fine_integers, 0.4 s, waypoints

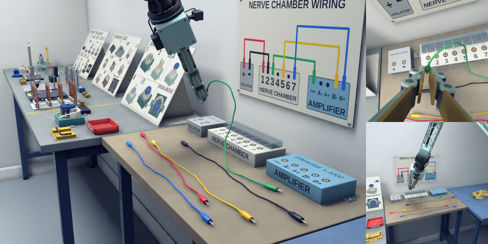R 883 349 176, 46 18 -87, -20 -94 -29, 10. Camera 365 -687 405, 40 88 -27, 91 -41 -1
88285,34865,17646,-27944,3827,-6587,1028

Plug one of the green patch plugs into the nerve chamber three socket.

93374,31760,14872,-29198,705,-9260,0
